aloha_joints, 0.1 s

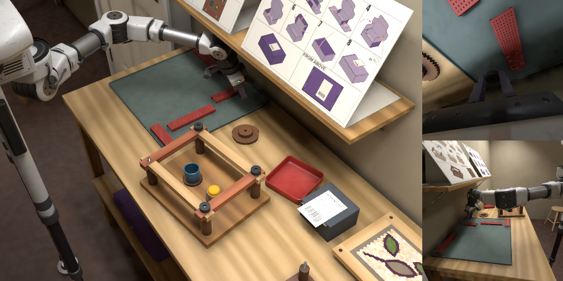R joints -31 87 95 84 105 71 140, 878 -128 848, 31 -8 -95, 27 96 1, 29. Torso joints 637. Base. Camera 49 -1279 2018, 37 61 -70, 83 -55 -4
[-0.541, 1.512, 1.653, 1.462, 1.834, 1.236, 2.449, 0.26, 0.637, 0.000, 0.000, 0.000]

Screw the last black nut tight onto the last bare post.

[-0.598, 1.511, 1.663, 1.681, 1.904, 1.305, 2.171, 0.14, 0.637, 0.000, 0.000, 0.000]
